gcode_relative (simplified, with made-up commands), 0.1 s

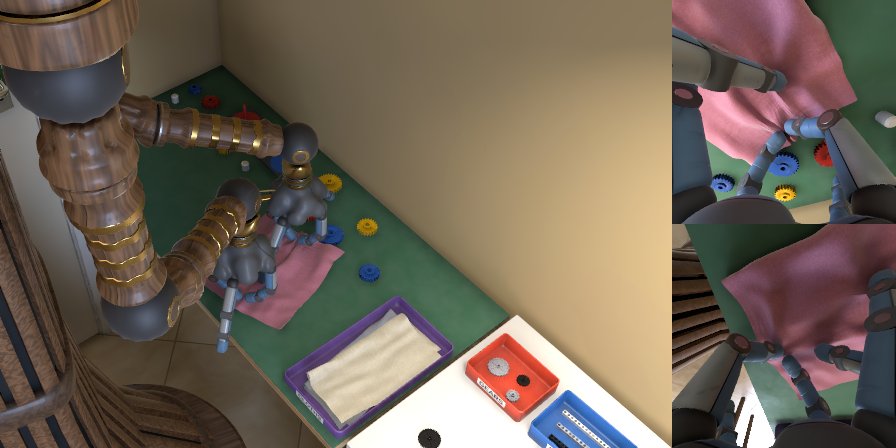R 340 57 795, -2 -3 -100, 78 -62 0, 4, tips 0 -14 173, 137 0 165, 0 10 171, -137 0 164. L 500 161 794, 0 0 -100, -59 81 0, 5, tips 0 14 173, 137 0 165, 0 -10 171, -137 0 165. Base. Camera 21 -1018 2297, 29 59 -75, 91 -41 3

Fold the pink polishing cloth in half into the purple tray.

T1 G91 G1 X0.0 Y0.0 Z0.0 A0.0 B0.0 C0.0 S29.4
T2 G91 G1 X0.0 Y0.0 Z0.0 A0.0 B0.0 C0.0 S3.1
T2 M100 (thumb) 0.0 -1.2 -0.2
T2 M100 (index) -2.2 0.0 1.1
T2 M100 (middle) 0.0 0.1 1.0
T2 M100 (ring) 2.3 0.0 1.2
